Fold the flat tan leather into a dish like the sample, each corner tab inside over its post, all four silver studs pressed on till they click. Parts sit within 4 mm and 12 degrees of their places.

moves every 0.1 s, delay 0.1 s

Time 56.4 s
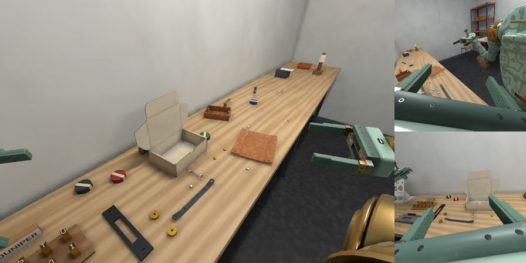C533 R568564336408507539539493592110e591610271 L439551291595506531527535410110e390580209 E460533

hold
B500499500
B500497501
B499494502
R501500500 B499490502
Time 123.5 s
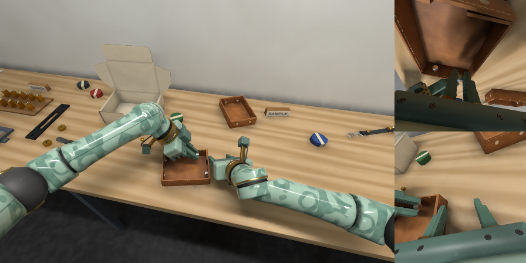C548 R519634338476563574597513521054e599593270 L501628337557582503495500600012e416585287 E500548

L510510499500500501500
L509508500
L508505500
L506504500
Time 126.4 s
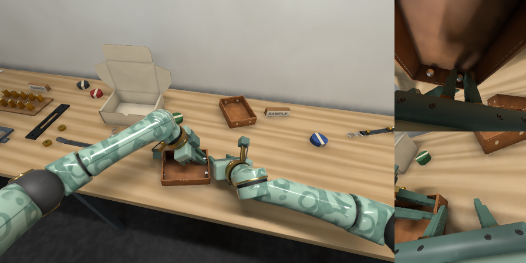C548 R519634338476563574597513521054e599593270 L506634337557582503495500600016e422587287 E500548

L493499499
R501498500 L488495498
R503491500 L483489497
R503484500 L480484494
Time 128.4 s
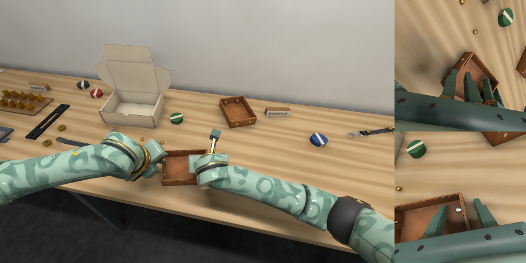C548 R507634338496574567600500505054e578598277 L469621326515585551583461540016e392577278 E500548

L490502497512512510500
L494501497508508507500
L497501498
hold
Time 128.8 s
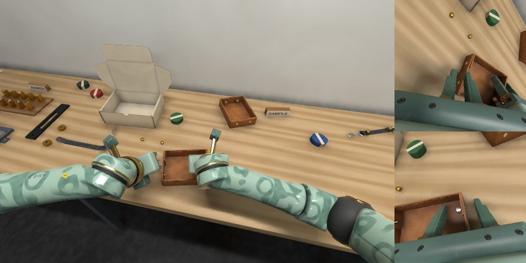C548 R507634338496574567600500505054e578598277 L466622324513579560591467524016e389577274 E500548

L500500500
hold
R500500500500500500460 L500499500500500500538
R500500500500500500460 L499500499502502501500
R500500500501500500460 L497501498504504503500
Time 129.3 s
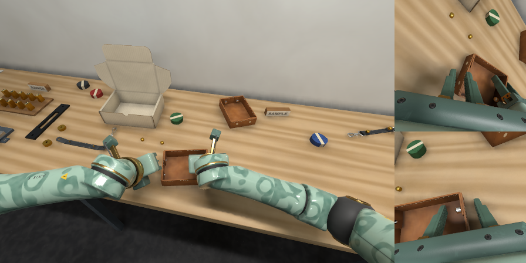C548 R507634338497575567600500505037e578598277 L466622325513579560591467524049e389577274 E500548

R500500500501501500479 L495502497507507505500
L493502497509509507500
R500501500 L491502497510510509500
L492503497511511509500
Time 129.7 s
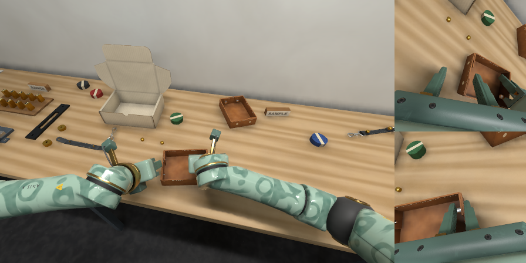C548 R507634338497574567600500505016e578598277 L464623324514573566596473510054e386576271 E500548

L492503497510511508500
L493503497509510508500
L494502497507507506500
L497501498505504504500
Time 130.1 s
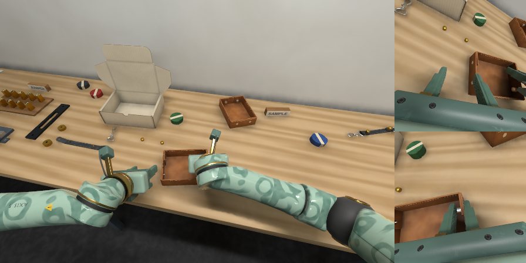C548 R508634338497574567600500505016e578598277 L461625323516565574599485493054e382575267 E500548

L498500499503502502500
hold
hold
hold
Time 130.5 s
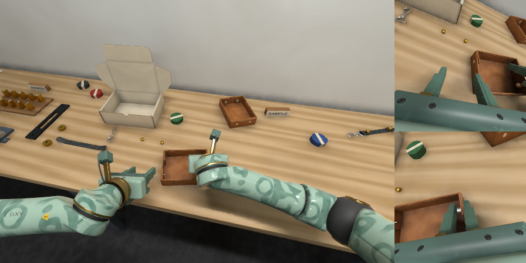C548 R507634338497574567600500505016e578598277 L460625322516563576599487489054e382575266 E500548

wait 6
R500501500500500500538
hold
hold
hold
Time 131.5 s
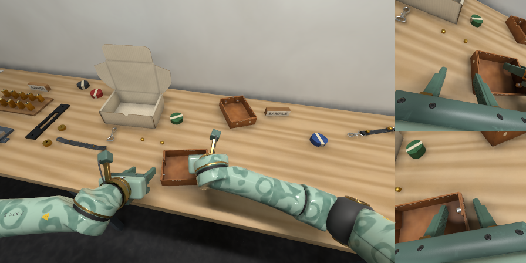C548 R508634338497574567600500505054e578598277 L460625322516563576599487489054e382575266 E500548

R500498499
R500495498
R500491497
R501483494
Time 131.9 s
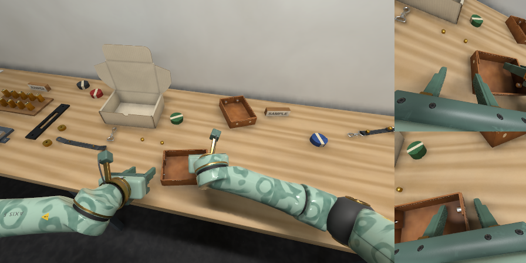C548 R508632337497574567600500505054e578598277 L460625322516563576599487489054e382575266 E500548

R502476491500501500500
R509475487501504499500
R518478484502507499500
R530485479503511499500
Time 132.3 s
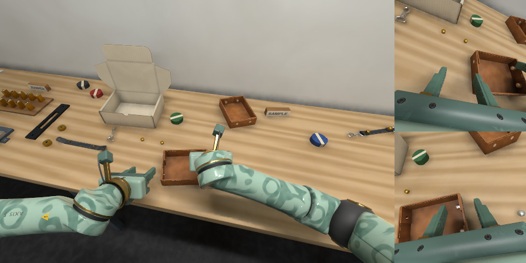C548 R511623332501573568600500500054e578600274 L460625322516563576599487489054e382575266 E500548

R538494474504514498500
R543501471505516498500
R546504471505517498500
R546506470505518498500
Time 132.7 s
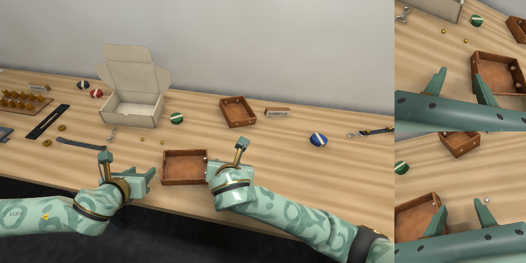C548 R528622321517569570598498479054e585606261 L460625322516563576599487489054e382575266 E500548

R546506470505518498500
R545507470504518498500
R545507469504518498500
R545508469505517497500
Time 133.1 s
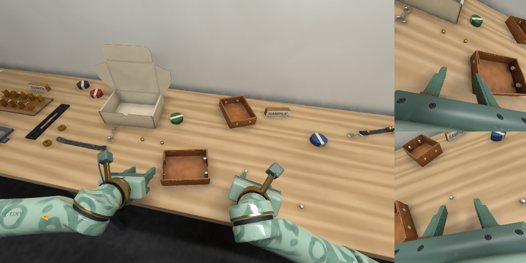C548 R547625309536564568589499454054e592609244 L460625322516563576599487489054e382575266 E500548

R545508469505517497500e520497465
R543509470504517498500
R541508472504516498500
R531506478503512498500
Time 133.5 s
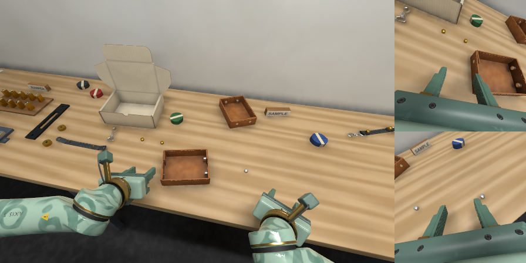C548 R565628296553559561576500435054e600607230 L460625322516563576599487489054e382575266 E500548

R522504485502509499500
R511503492
hold
hold
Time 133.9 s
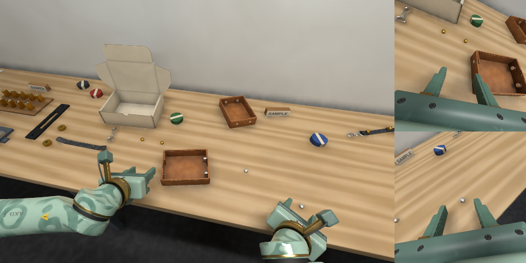C548 R571629292558557558571500429054e602606225 L460625322516563576599487489054e382575266 E500548

hold
R503501502500501500482 L500503500
R506503504 L500508501
R510507507 L501513502500501499500
R512509509 L502516502
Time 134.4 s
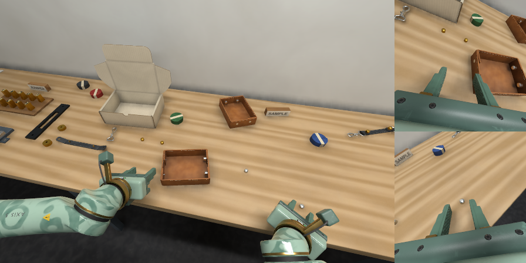C548 R573630293558557557570500429036e604605226 L460627323516563576599487489054e382576266 E500548

R512510509500500499500 L504515501
R510510508 L506511500
R507509506 L507507500
R505507505 L506504500
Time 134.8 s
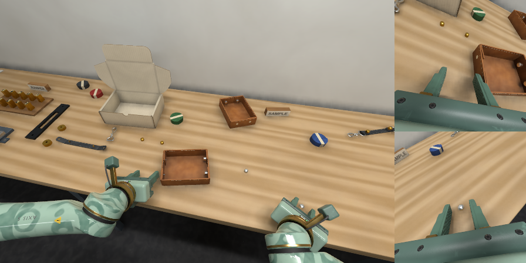C548 R577635297559557557570500429036e608602229 L462633323518563576598486489054e385579266 E500548

R503505503 L504501500
R502504501 L503500500
hold
R500502500
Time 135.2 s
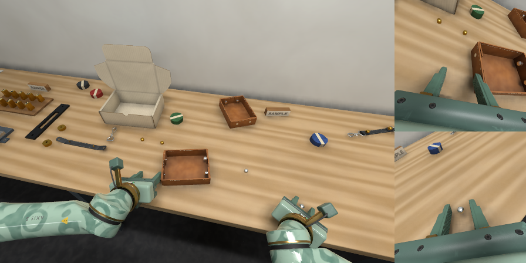C548 R579637298559557558570500429036e609602230 L463633323517563576598486489054e386580267 E500548

hold
hold
R500502500500500501464
hold
hold
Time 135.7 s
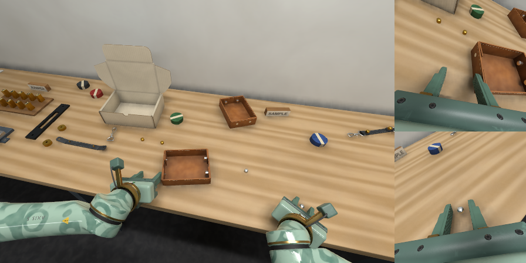C548 R579637298559557558570500429012e608602230 L463633323517563576598486489054e386580267 E500548

hold
Re506495510
Re511489521
Re513486528
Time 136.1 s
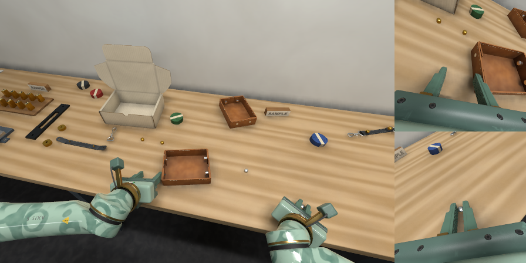C548 R578637298559556558570500429012e610600234 L463633323517563576598486489054e386580267 E500548

Re512485529
Re511485529
Re509484529
Re507484529
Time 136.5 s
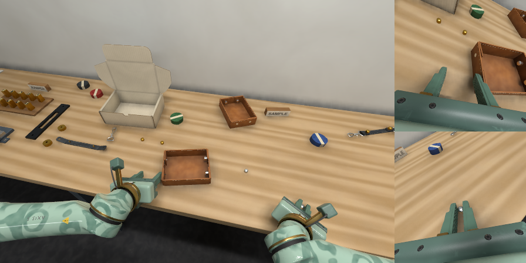C548 R578637298559556558570500429012e614594245 L463634323517563576598486489054e386580267 E500548

Re505483529
Re503483529
Re502483529
Re500482530
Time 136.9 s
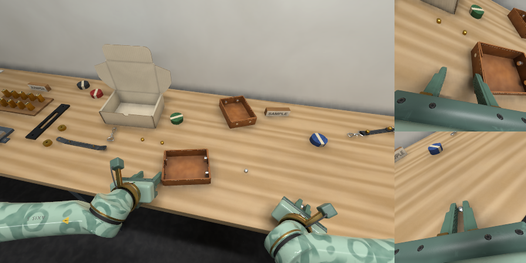C548 R578637298559556558570500429012e616588257 L463634323517563576598486489054e386580267 E500548

Re498481530
Re496480531
Re493479532
R499501500e491478533
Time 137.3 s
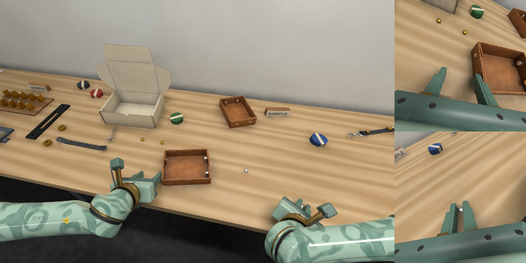C548 R578637299559556558570500429012e614580268 L463634323517563576598486489054e386580267 E500548

R499498499e489478533
R498493500499501501500e486474535
R496485501499501502500e484469535
R489481502498503505500e488473525
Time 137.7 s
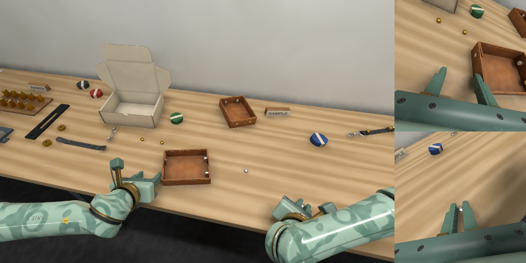C548 R578633298558558557570500429012e609569282 L463633323517563576598486489054e386580267 E500548

R478482505495505510500
R466485509493507517500e494487510
R456488511491508522500e492486512
R450491513490509524500
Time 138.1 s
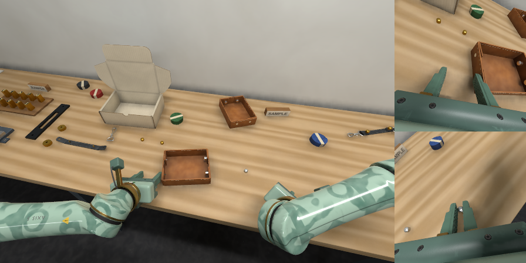C548 R565627302549574546562508422012e606563288 L463634323517563576598486489054e386580267 E500548

R447492513489509525500
R446493513489509526500
R446494513489509527500e494512500
R446496513489510527500e493517498
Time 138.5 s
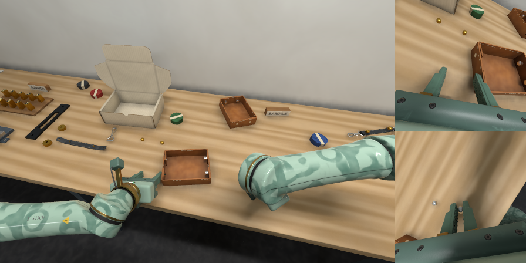C548 R542624307523594527546514412012e602563291 L463634323517563576598486489054e386580267 E500548

R446496513490510527500
R446495514490510526500
R445496514489509526500
R445497514489509526500
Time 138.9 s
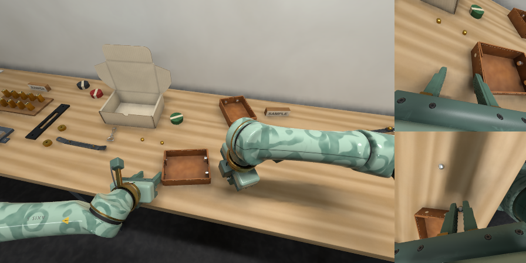C548 R519622313489599510527512405012e596569291 L463634323517563576598486489054e386580267 E500548

R445499514490510527500
R446500514490510526500
R449501513491510524500
R455504511492508520500
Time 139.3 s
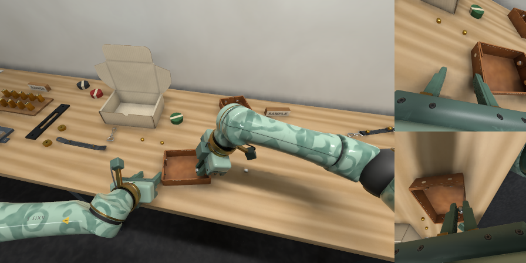C548 R497622319455590499510504401012e587578291 L463634323517563576598486489054e386580267 E500548

R465508507495505513500
R476510503498503507500
R485510500
R493507499
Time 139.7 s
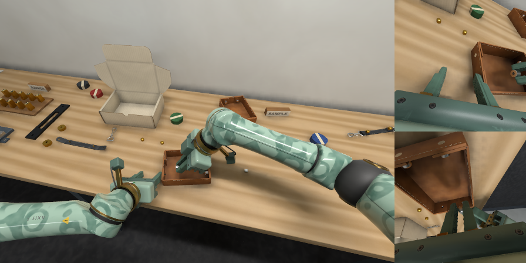C548 R485625322444583498504501400012e580584289 L463634323517563576598486489054e386580267 E500548

R498503499500500500500
R500501499
hold
hold
R499503500
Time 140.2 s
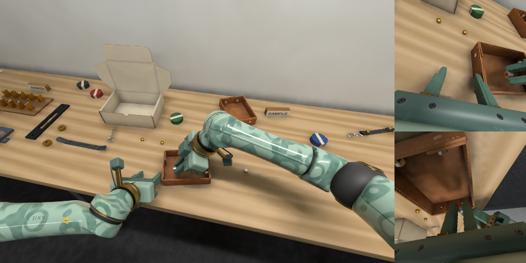C548 R484626321444583498504500400012e580584289 L463634323517563576598486489054e386580267 E500548

R497506500
R493511499
R491514499499500500500
R490514499
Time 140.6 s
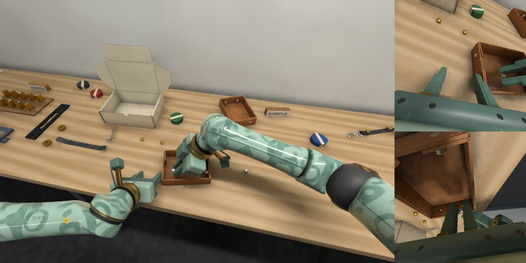C548 R482630321444583497504500400012e577586289 L463634323517563576598486489054e386580267 E500548

R490511499
R491507499
R492504499
R494503499
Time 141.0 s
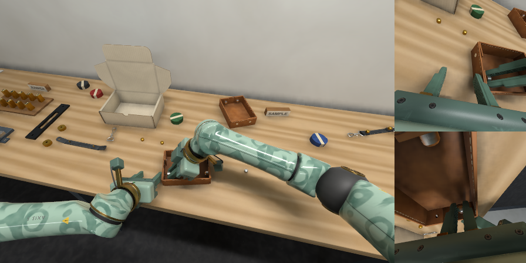C548 R478634321444583497504499400012e573588288 L463634323517563576598486489054e386580267 E500548

R495503499
R496502499
R496503499
R497504499500499500500
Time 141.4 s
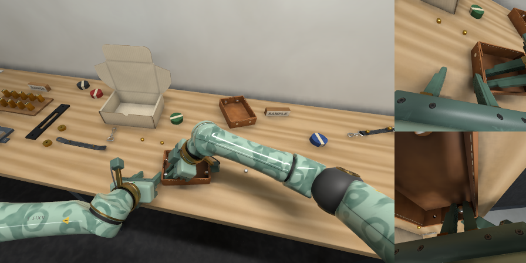C548 R476634321444583497504500400012e571588288 L463634323517563576598487489053e386580267 E500548

R498505499
hold
R499506499
hold
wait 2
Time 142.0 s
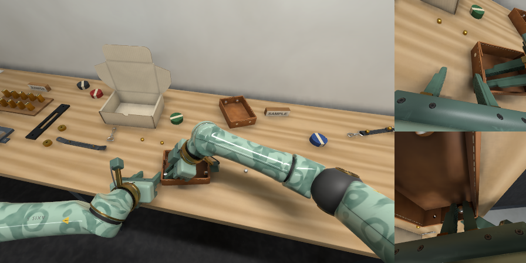C548 R476634321443582497505500400012e571588288 L463634324517563576598487489054e386580267 E500548

R500506499
hold
hold
R501506499
hold
hold
hold
R500500500500500500500
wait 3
R500500500
hold
hold
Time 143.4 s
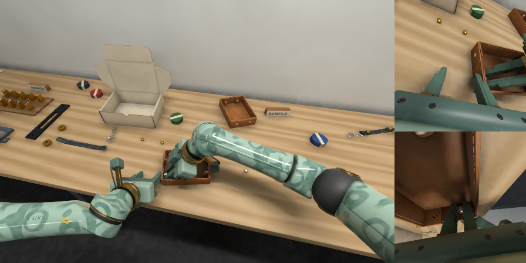C548 R476634321443582497505500400012e572588288 L463634323517563576598487489054e386580267 E500548

hold
R500500500500500500510
R500500500500500500504
hold
R500499499
R500500499
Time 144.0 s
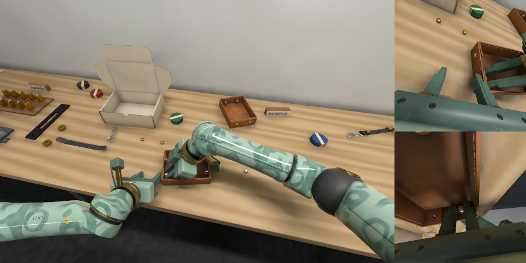C548 R476634321443582497505500400016e572588288 L464634323517563576598486489054e386580267 E500548

R502502499500500499500
R505503500
R510499500 L499498499
R514492501 L498495499
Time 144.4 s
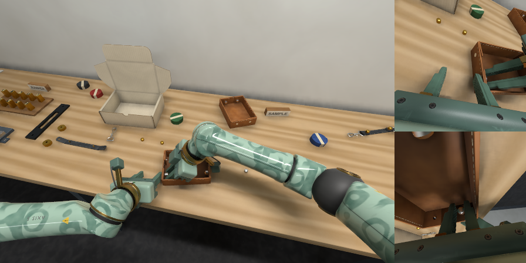C548 R478635321443582497505500400016e573588288 L463634323518563576598486489054e386580267 E500548

R519484504 L497487499
R523479507500500499500 L498481499499499501500
R526478509503498497500 L505479499494497503500
R527480507506494494500 L513482499489495505500
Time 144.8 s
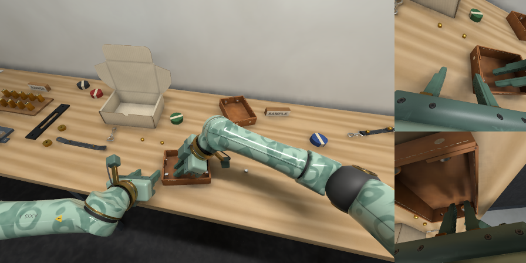C548 R486628323444583498505500400016e581584289 L463628323516564575599487490054e385578268 E500548

R529486503511489489500 L523490497483493507500
R530493498515485484500 L528499496480492508500
R530497495518482482500 L524508498483493508500
R530498494519481481500 L516514502489495506500
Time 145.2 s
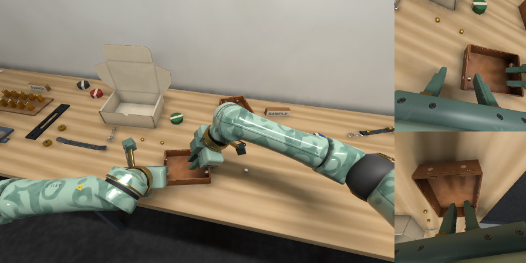C548 R498623324459591505524516404016e588577291 L472625322503581558600496501054e401583280 E500548

R530500494519481481500 L507519504494498503500
R530501495519482481500 L502519504
R530503495519482480500 L500514503
R530503495520481480500 L500507502
